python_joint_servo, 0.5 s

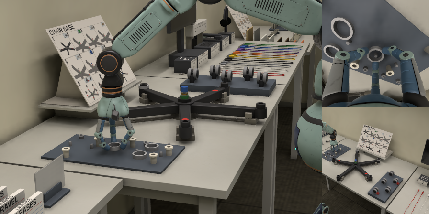R joints -17 56 70 -3 48 19, 580 185 34, 0 0 -100, 100 0 0, 36, tips 0 -26 146, 23 13 146, -23 13 146. Torso joints 285. Base. Camera -81 1537 582, 34 -90 -28, -94 -35 -2
arm.servo_j([-0.295, 0.969, 1.221, -0.049, 0.830, 0.330])
arm.gripper.move(0.036)
arm.move_thumb(0.000, -0.026, 0.146)
arm.move_index(0.023, 0.013, 0.146)
arm.move_middle(-0.023, 0.013, 0.146)
torso.move(0.285)
base.move(0.000, 0.000, 0.000)

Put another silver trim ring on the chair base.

arm.servo_j([-0.244, 0.819, 1.337, -0.043, 0.867, 0.324])
arm.gripper.move(0.021)
arm.move_thumb(0.000, -0.017, 0.144)
arm.move_index(0.012, 0.007, 0.142)
arm.move_middle(-0.013, 0.008, 0.142)
